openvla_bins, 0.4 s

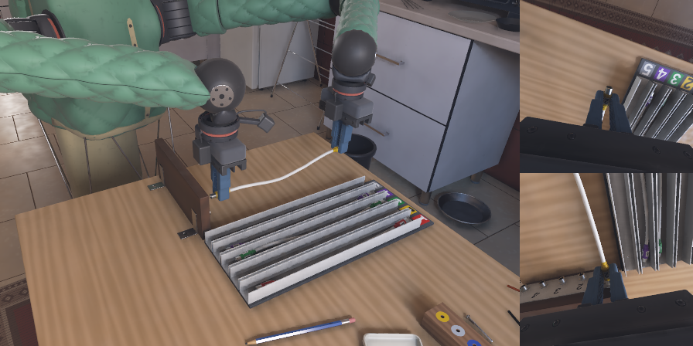R -73 33 807, -3 83 56, 51 49 -71, 11. L 177 -62 957, -3 83 56, 58 47 -67, 11. Camera 565, 2 -83 -55

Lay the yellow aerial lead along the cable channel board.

157 161 80 128 128 128 0 163 166 73 129 136 133 1
